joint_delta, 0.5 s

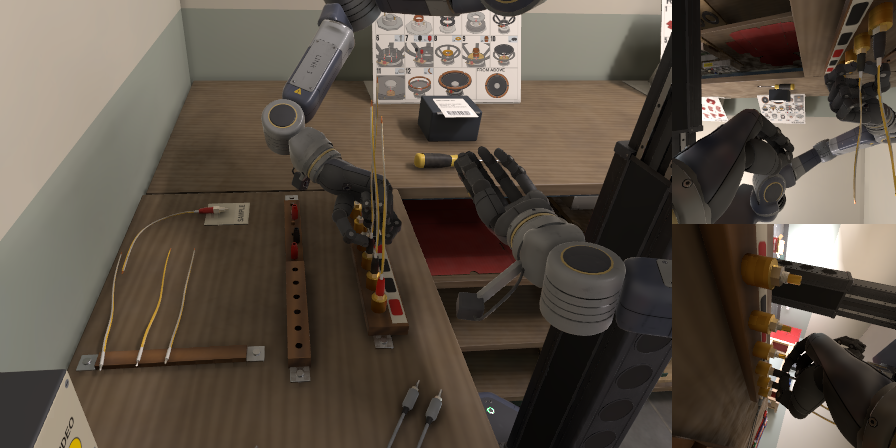R joints 42 75 -122 87 -31 68 -7, 310 -30 59, -1 86 -51, -100 -1 0, 0, tips 15 35 107, 19 56 107, 7 44 63, -10 41 57, -21 41 52. L joints -42 -46 20 127 106 -65 119, 201 -13 197, 34 -82 46, 48 57 66, 0, tips 15 -41 123, 22 -51 126, 4 -50 125, -12 -51 122, -27 -53 109. Torso joints 627. Base. Camera 466 543 493, -14 -82 -56, -99 15 3

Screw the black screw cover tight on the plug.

R598487473587500359538500t506520486i504483490m500500500r500502499l501500500 L500501501499500500501500t500498499i499503499m500501500r500500500l500500500 B500500500
